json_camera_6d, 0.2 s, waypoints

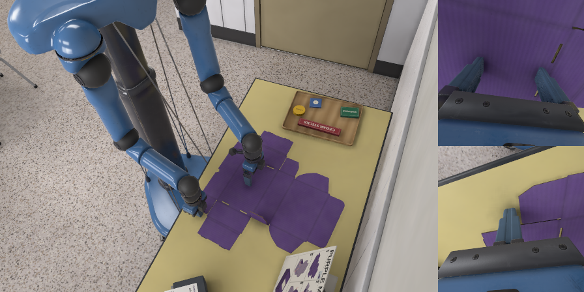R -82 270 1560, 12 57 81, 51 -74 44, 0. L 149 117 1644, 11 58 81, 51 -73 45, 94. Base. Camera 2189, -11 -58 -81
{"right": {"position": [-0.082, 0.270, 1.560], "rotation": [-0.853, -0.362, 0.375, 0.508, -0.737, 0.445], "gripper": 0.000}, "left": {"position": [0.149, 0.117, 1.644], "rotation": [-0.854, -0.363, 0.373, 0.509, -0.732, 0.453], "gripper": 0.094}, "base": [0.000, 0.000, 0.000]}

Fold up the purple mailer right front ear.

{"right": {"position": [-0.077, 0.275, 1.569], "rotation": [-0.854, -0.365, 0.372, 0.509, -0.734, 0.449], "gripper": 0.000}, "left": {"position": [0.151, 0.125, 1.654], "rotation": [-0.854, -0.366, 0.370, 0.510, -0.731, 0.453], "gripper": 0.094}, "base": [0.000, 0.000, 0.000]}
